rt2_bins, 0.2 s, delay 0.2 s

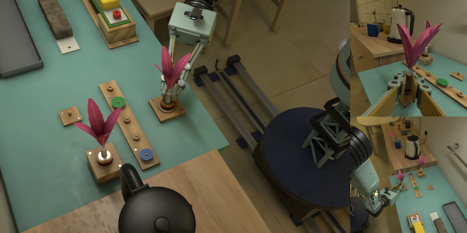R 677 -174 63, 66 66 -36, 71 -71 0, 12. Base. Camera 1017 366 829, -33 -48 -81, -88 46 8

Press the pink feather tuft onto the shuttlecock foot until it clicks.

0 128 128 132 128 128 128 255 128 128 128
